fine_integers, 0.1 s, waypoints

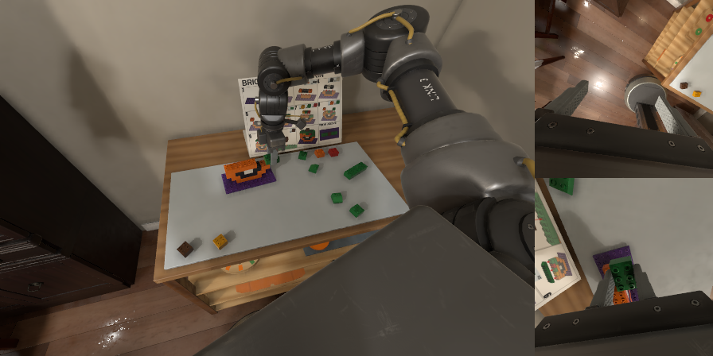R 545 -303 123, -1 0 -100, -97 24 1, 31. L 495 405 375, 0 0 -100, 0 -100 0, 110. Base. Head -30 50. Camera 117 -39 613, 56 -32 -77, -50 -87 0
54451,-30332,12333,19315,-24745,-86,3073,49502,40482,37493,-31409,-9,4,11000,0,0,0,-5239,8727

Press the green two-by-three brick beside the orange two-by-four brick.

57758,-28651,11798,19762,-24427,42,0,49506,40521,37477,-31416,-16,5,11000,2,1,-2,-5170,8725
